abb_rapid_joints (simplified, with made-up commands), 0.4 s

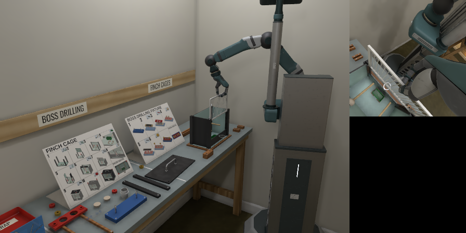R joints -90 32 84 86 -168, 79 485 341, 12 24 -96, -16 -95 -26, 0, tips 16 34 123, 22 50 119, 5 47 118. Torso joints 740. Base. Camera -1755 293 798, 92 25 -31, 26 -97 -2
MoveAbsJ [-90.3,31.8,84.3,86.2,-168.0], v10, fine, tool0;
g_MoveTo 0.0;
Set_thumb [16.3,34.3,123.4];
Set_index [22.2,50.3,119.5];
Set_middle [5.0,47.0,117.8];
Set_torso [740.1];
Set_base [0.0,0.0,0.0];

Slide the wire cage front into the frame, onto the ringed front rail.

MoveAbsJ [-90.1,32.8,85.9,83.6,-168.2], v50, fine, tool0;
g_MoveTo 0.3;
Set_thumb [16.1,52.4,116.3];
Set_index [21.5,46.6,117.9];
Set_middle [5.0,40.8,114.0];
Set_base [0.1,0.0,0.0];
